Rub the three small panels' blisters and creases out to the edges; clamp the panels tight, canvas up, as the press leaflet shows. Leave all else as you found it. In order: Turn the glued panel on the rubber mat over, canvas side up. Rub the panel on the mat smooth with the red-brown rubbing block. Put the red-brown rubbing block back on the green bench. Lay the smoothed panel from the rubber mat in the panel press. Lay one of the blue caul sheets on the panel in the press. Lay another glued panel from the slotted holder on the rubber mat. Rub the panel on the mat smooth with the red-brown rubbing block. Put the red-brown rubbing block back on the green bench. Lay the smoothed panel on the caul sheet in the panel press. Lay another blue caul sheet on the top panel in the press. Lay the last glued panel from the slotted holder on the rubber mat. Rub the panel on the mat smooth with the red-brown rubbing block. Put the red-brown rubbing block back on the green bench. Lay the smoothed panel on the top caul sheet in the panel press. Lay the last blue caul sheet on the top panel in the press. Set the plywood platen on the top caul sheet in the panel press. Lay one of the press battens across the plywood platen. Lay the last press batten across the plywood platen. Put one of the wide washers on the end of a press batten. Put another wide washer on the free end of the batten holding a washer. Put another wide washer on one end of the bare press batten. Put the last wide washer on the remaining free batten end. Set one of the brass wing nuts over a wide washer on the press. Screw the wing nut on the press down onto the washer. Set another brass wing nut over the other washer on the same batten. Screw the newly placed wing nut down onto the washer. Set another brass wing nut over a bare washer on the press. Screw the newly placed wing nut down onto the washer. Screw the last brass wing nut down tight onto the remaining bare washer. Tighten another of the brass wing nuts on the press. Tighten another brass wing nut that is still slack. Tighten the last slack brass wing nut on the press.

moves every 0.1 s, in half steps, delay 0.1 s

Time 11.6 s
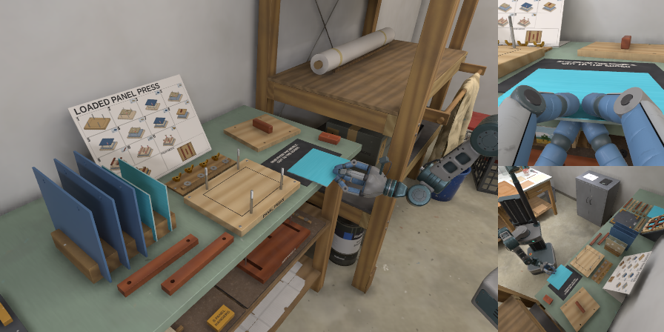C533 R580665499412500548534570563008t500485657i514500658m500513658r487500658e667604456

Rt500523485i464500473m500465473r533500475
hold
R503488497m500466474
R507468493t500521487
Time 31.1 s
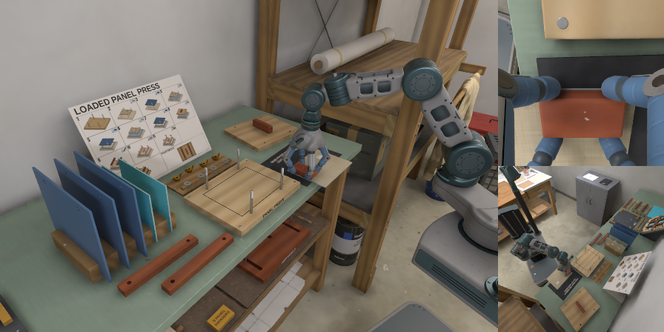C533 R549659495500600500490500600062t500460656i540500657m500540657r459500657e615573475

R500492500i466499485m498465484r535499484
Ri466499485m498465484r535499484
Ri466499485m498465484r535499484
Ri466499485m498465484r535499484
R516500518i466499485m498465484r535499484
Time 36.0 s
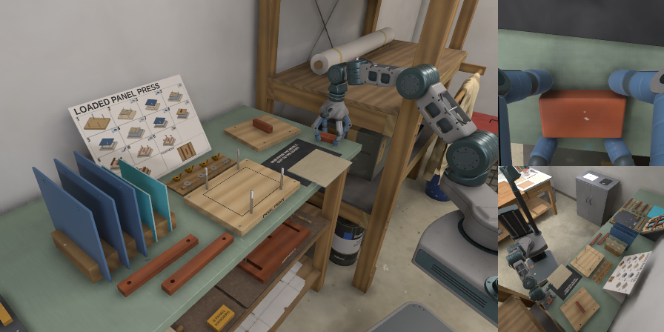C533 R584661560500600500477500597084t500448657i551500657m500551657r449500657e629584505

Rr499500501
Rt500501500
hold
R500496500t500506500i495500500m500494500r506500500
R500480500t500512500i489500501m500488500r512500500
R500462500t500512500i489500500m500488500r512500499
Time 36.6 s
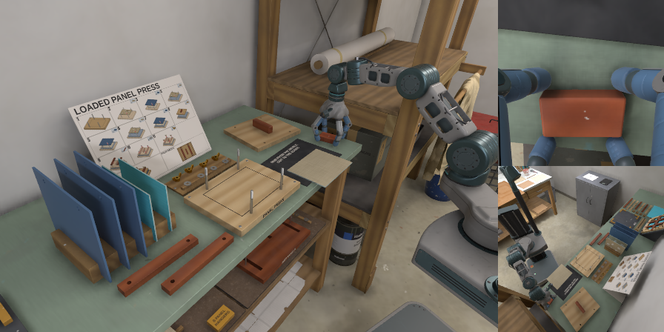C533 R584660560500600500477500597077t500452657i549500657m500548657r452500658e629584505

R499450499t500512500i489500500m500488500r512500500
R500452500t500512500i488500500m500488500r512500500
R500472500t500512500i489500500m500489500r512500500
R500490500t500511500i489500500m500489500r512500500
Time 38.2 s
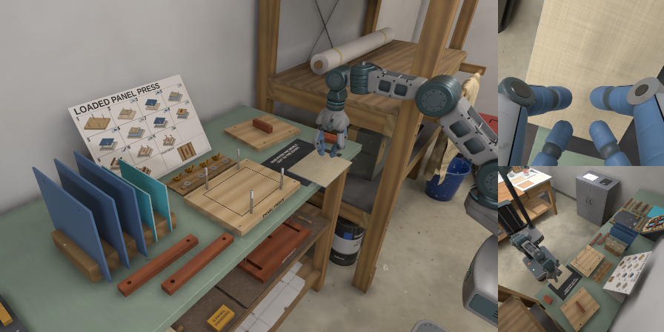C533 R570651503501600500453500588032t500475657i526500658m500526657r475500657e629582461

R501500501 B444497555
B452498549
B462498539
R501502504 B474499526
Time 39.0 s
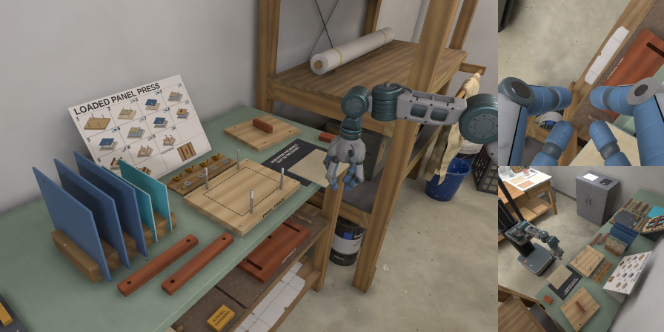C533 R572651465501600500438500579032t500475657i526500658m500526657r475500657e636582433

hold
hold
hold
hold
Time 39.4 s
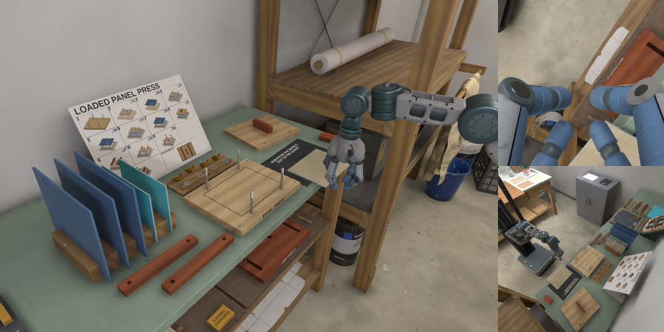C533 R572651465500600500438500579032t500475657i526500658m500526657r475500657e636582433

R508502509505520514500 B500500500
R515506516510540529500
R525504521511550539500
R522504521509550541500
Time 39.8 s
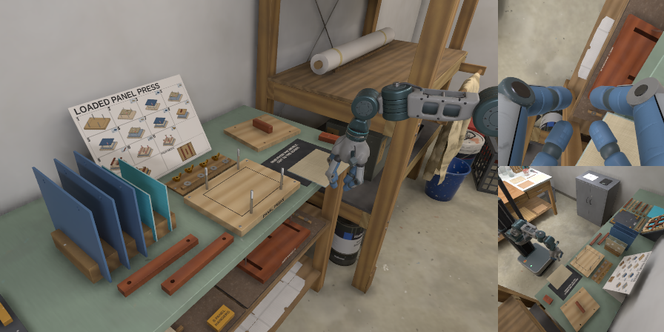C533 R574652468484599507459487590032t500475657i526500658m500526657r475500657e647574432

R521506522504550543500
R522506523501550545500
R522508521499546545500
R522508521497544547500
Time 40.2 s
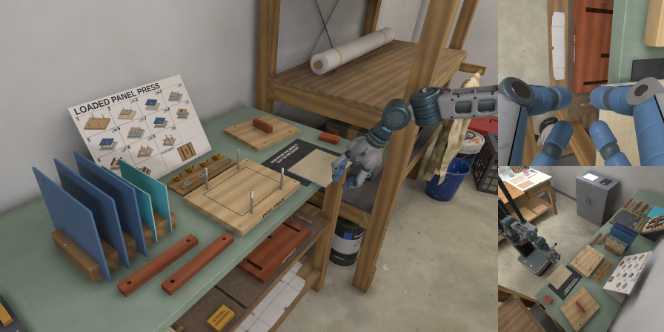C533 R577653473459589519499479598032t500475657i526500658m500526657r475500657e663567431

R521508522494540547500
R521508522491538546500
R519508520490536548500
R518510522487532548500
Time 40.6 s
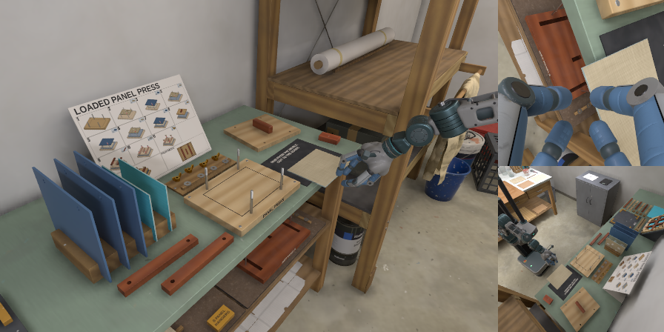C533 R580654477441576528529488595032t500475657i526500658m500526657r475500657e671565431

R518508522487528548500
R519508523487526548500
R518510522486524549500
R518510522483522549500e503530533
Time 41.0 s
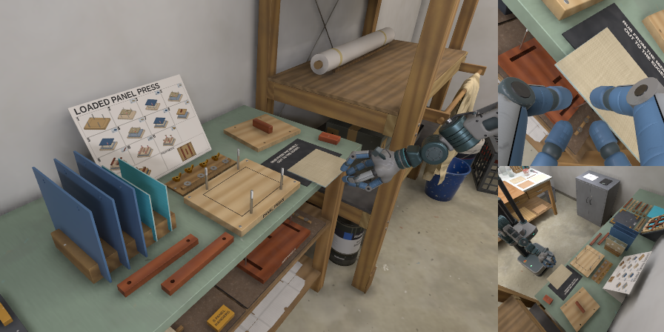C533 R584656482423552536550515586032t500475657i526500658m500526657r475500657e675567436

R518510525480520552500
R518508525480516555500
R518510525480514555500
R519510526480510555500
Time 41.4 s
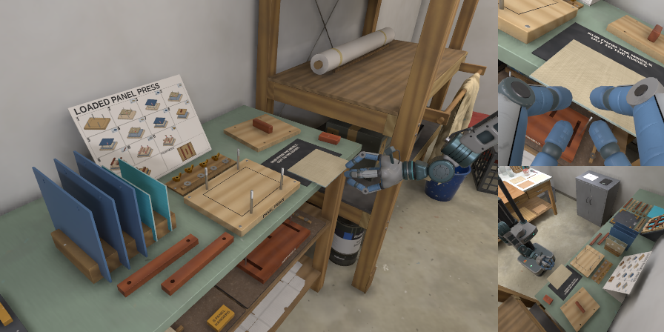C533 R587657487414530540550542576032t500475657i526500658m500526657r475500657e675574443

R519510526481508553500
R518514525484504548500
R511532515490502534500
R507548507494500520500
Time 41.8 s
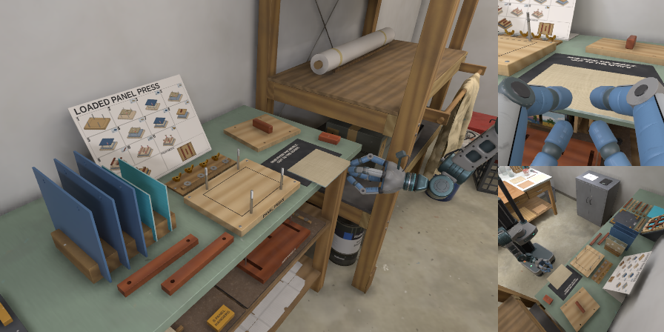C533 R591661492410504543534569565032t500475657i526500658m500526657r475500657e679598455

R501538501498498510500
hold
hold
hold
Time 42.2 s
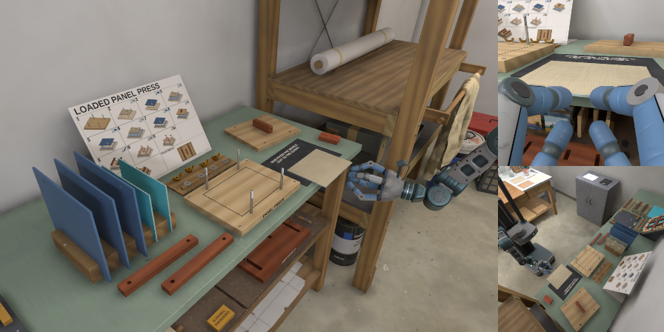C533 R592665493410500543530571564032t500475657i526500658m500526657r475500657e680606457

hold
hold
R480500505
R464500512
R460500513
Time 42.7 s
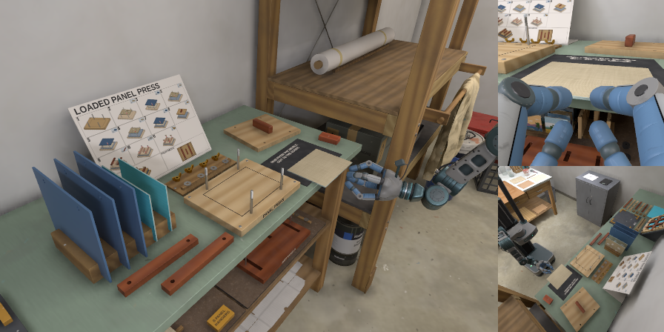C533 R588665494409500542530571564032t500475657i526500658m500526657r475500657e677606457

R467498514
R470498515499500501500
R471500513t500504500i495500500m500495500r504500500
R477502511
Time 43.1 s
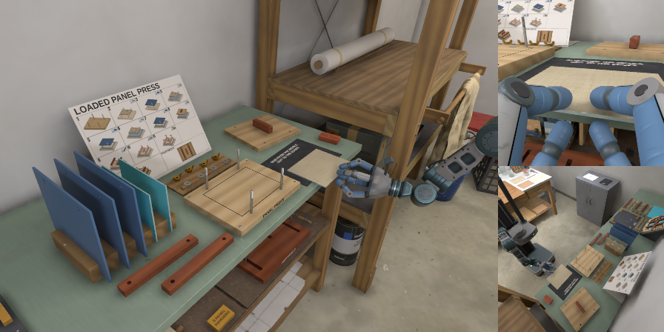C533 R581665497409500542529571564030t500475657i525500658m500525657r475500657e671606459

R484500507t500505500i494500500r504500500
Rt500505500i494500500m500495500r504500500
Rt500505500i494500500m500495500r504500500
Rt500505500i494500499m500495500r504500500
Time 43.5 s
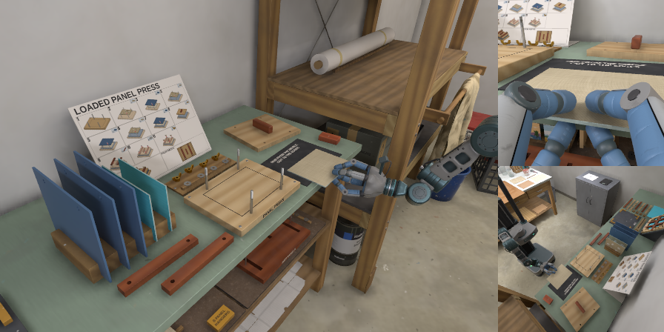C533 R579665497409500542529571564020t500481657i519500658m500520657r479500657e669606459

Rt500505500i494500499m500495500r504500500
Rt500505500i499500499m500495500r504500500
Rt500505500i501500500m500495500r504500500
Rt500500499m500500499r504500500
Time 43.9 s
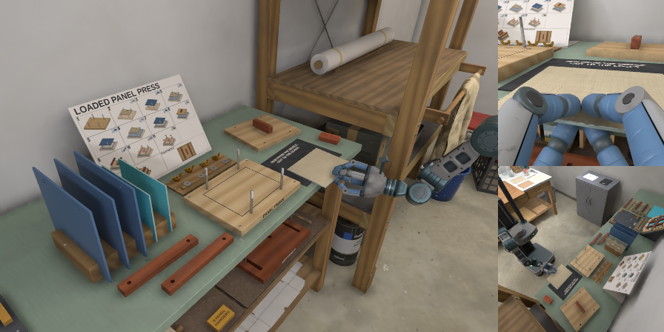C533 R579665497409500542530571564009t500487658i515500657m500515658r484500657e669606459

Rt500502499i498500500m500497499r501500500
R499500501t500510494i485500492m500484491r513500492
Rt500519489i473500483m500472482r526500483
Rt500524484i467500475m500465474r533500475
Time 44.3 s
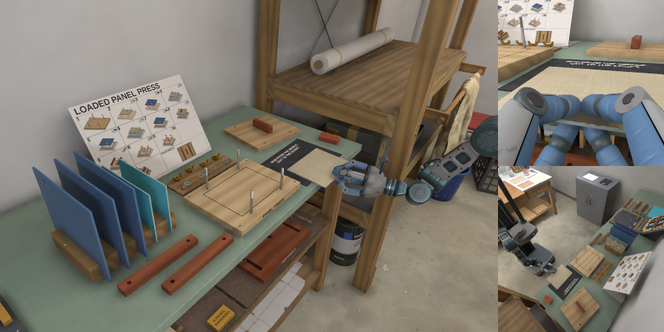C533 R579665498409500542530571564005t500488657i512500656m500512657r487500656e669606459

R503490497t500523485i468500477r531500477
R509470495501500499500i469500478m500467476r530500478e513468485
R503448489
R491434484
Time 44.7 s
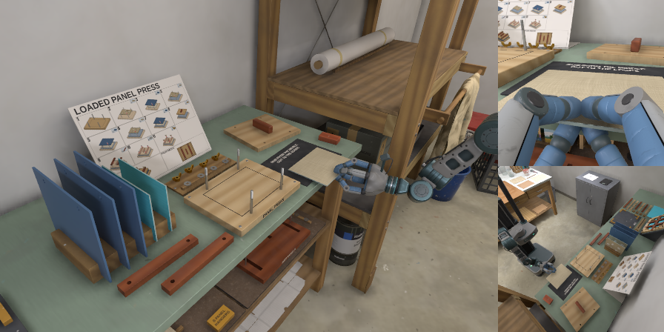C533 R580661497409500542530571564004t500489656i512500656m500512656r488500656e670603458

R464432473
R438432463499500499500
R421432454
R417434452
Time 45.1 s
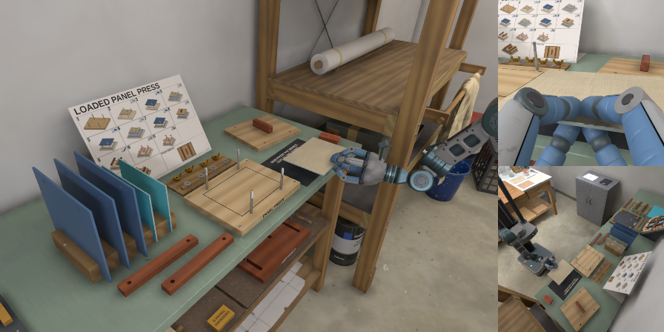C533 R569645489409501541530571564004t500489656i512500656m500512656r488500656e661584449

R417438452
R411444449
R404454445499502499500
R397464440
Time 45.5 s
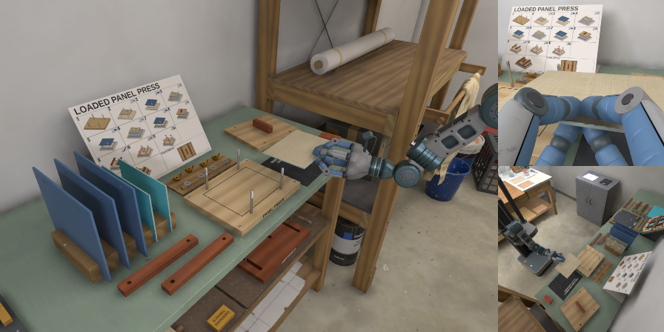C533 R550634478409502541530571564004t500489656i512500656m500512656r488500656e647574434

R395468437
R392472437499500501500
R393472439
R394474440499502499500
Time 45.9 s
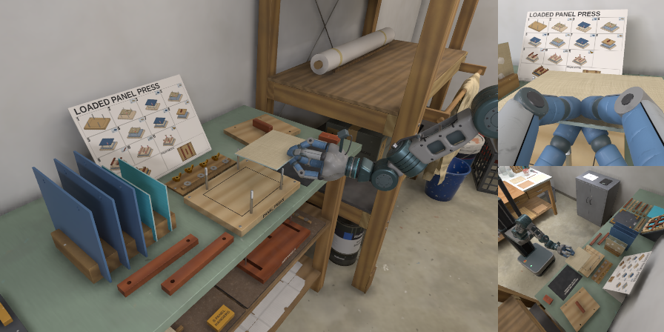C533 R528628465409502541530572563004t500489656i512500656m500512656r488500655e632573419

R403492443499502499500e440528444
R419526452
R449540471
R476526486
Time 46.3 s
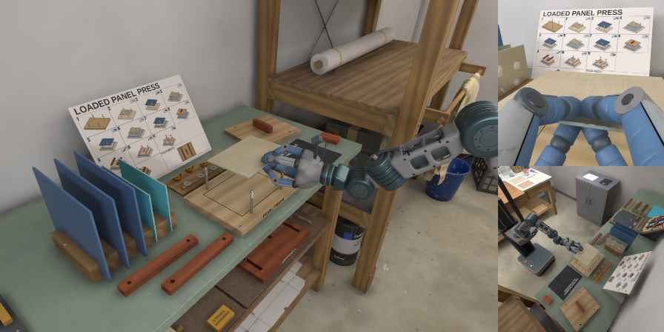C533 R513630456409503541531572562004t500489656i512500656m500512656r488500655e623578411

hold
hold
hold
R493516501493500493500
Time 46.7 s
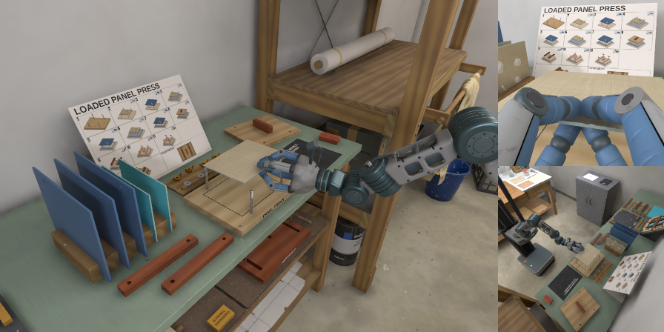C533 R511632455409503542531572562004t500489656i512500656m500512656r488500655e620581410

R491532505486502485500
R493536507484502482500
R494532503486500483500
R496526504486500483500
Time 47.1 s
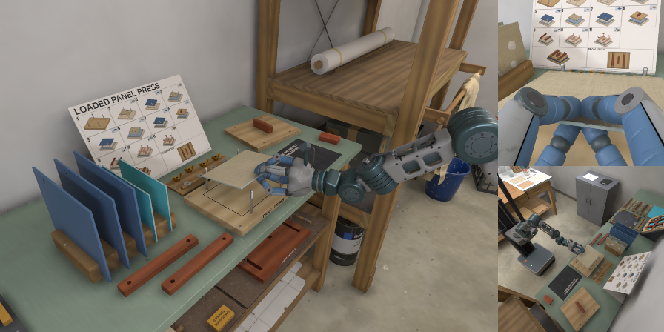C533 R509639456411518541540574555004t500489656i512500656m500512656r488500655e620581411

R497528506486500483500t500517490i476499484m500474483r523499485
R496526504486500483500t500506497i491500495m500491495r508500495
R497526503486500483500t500499500i501500500m500501500r499500500
R499514501490500490500t500497500i503500500m500503500r497500500
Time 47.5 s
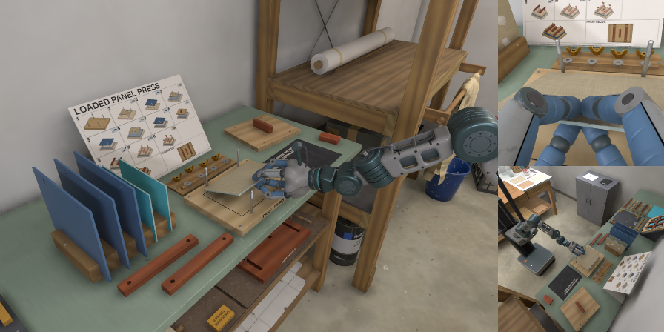C533 R508645457414533539549573547006t500487657i513500656m500513657r487500656e620582412

R500504500t500495500i505500500m500505500r495500500
Rt500487500i513500500m500513500r487500501
R501502499500500497500t500485500i515500500m500515500r485500501
R501506499495506486500t500491501i509500501m500510500r489500501
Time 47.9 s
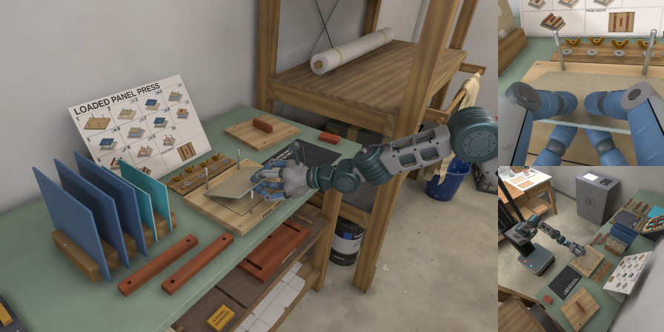C533 R509646457415536538551573546029t500476657i524500656m500524657r476500657e620582412

R503510497490512474500t500498501i503500501m500503501r493500501
R503512494487514468500
R503514494488516467500
R504516496488516467500r501500500
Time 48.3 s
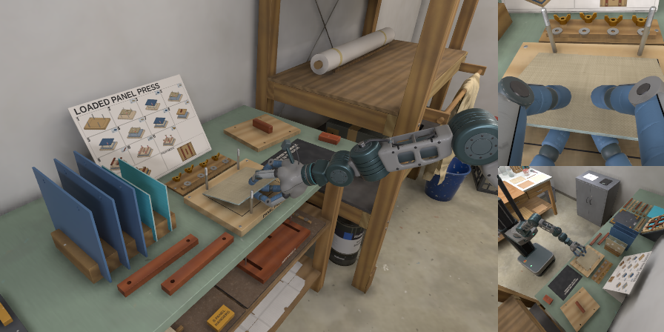C533 R509649456428555542569563535035t500473658i527500657m500528658r469500658e617582408

R504516493488516467500m500498499r502500500
R510512490491512473500r504500500
R517508486494508481500
R525506480496504490500
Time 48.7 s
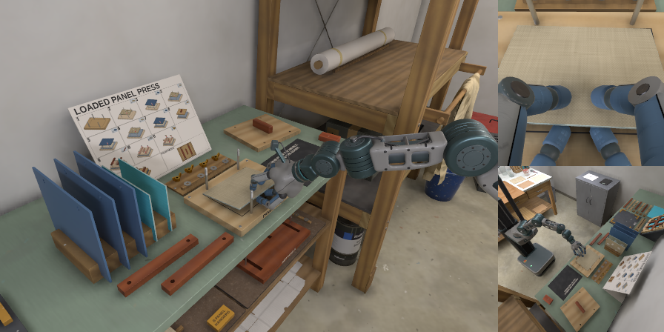C533 R512653454444570543583551525034t500474658i527500657m500527657r472500658e613585404

R529502478
R519502482
Rm500501500
hold
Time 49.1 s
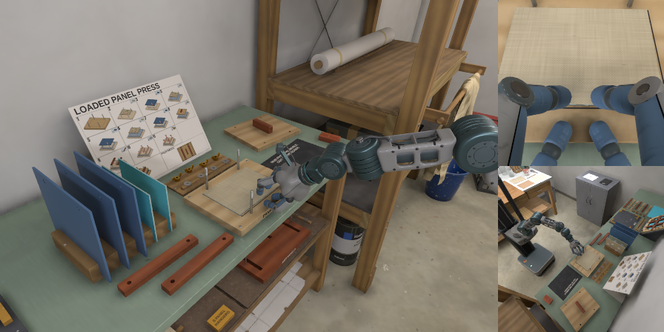C533 R516653451445572543584550524033t500474658i527500657m500526657r474500657e615582402

hold
hold
R517476492
R536452486503500497500t500501500i499500500r501500500
R561432501506492492500t500504498i494500498m500495498r506500498
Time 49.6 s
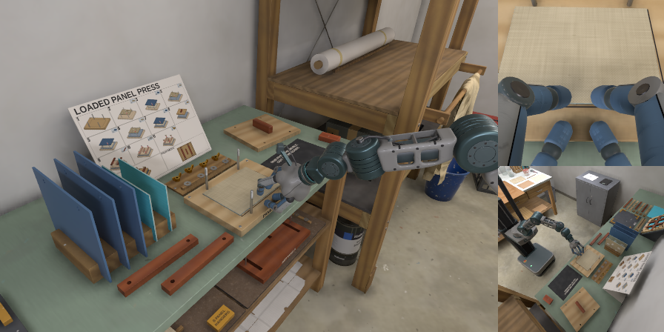C533 R518650450445572543584549524034t500474658i527500657m500527657r474500657e619577401

R579430522509484483500t500507497i489500496m500490496r511500496
R596438547514476476500t500501499i498500499m500499499r502500499
R607448553517470471500t500502500i497500499m500497499r503500499
R613454556518468469500t500497502i505500503m500504503r494500503
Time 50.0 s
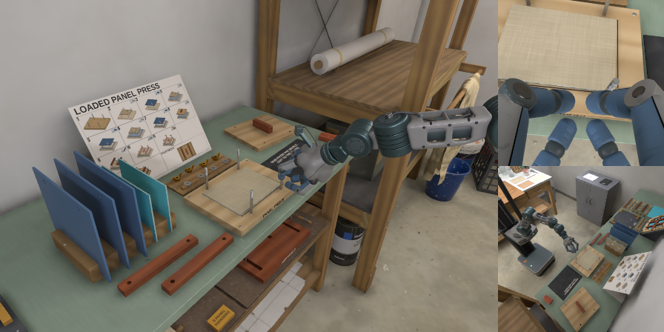C533 R535637455449574543585536539025t500478656i520500655m500521655r480500655e635566404

R614456557518466467500i504500502
R616456559518462467500r496500502
R613458559517460465500
R614458560517458465500
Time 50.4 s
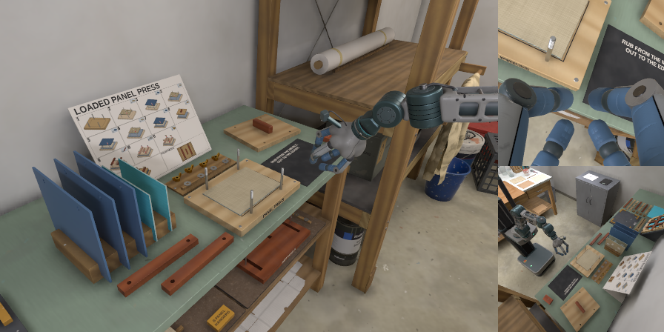C533 R556628466454579542579514560029t500476657i524500657m500524657r476500658e648561407

R616458559517456465500
R616456559515454464500e567490522
R616456559515454464500e560494523
R614458560514452462500
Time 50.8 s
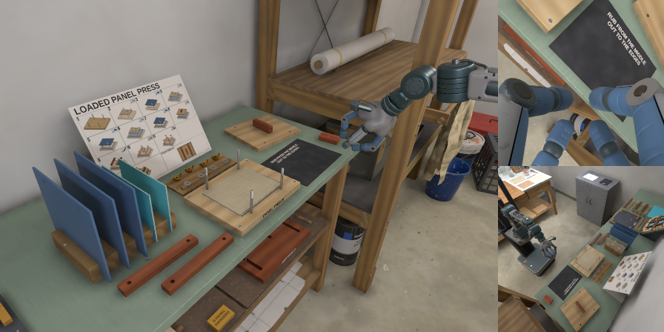C533 R583618479463584539552485584030t500476657i524500657m500525658r476500658e666557412

R614458560514448462500
R616456559514446462500
R616456559513444461500
R616456559510442461500
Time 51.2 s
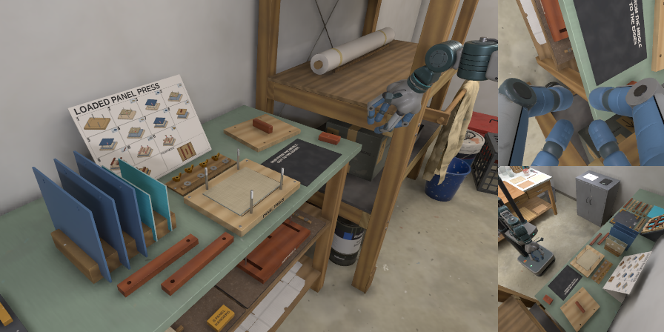C533 R607610492471589536512466593030t500476657i524500657m500525658r476500658e675557416

R614458560508440462500
R614458560508438462500
R607460556507440463500
R567476533502460476500
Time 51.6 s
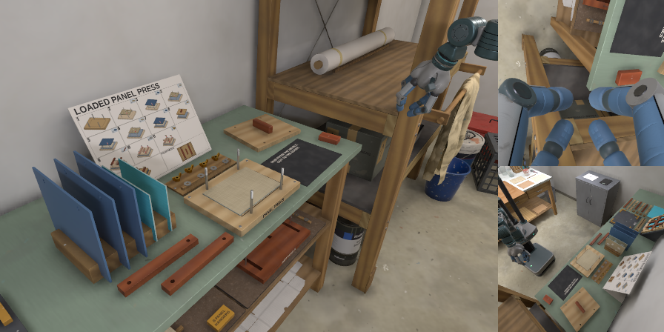C533 R628602502480592532467463587030t500476657i524500657m500525658r476500658e678558422

R526492514
hold
hold
hold
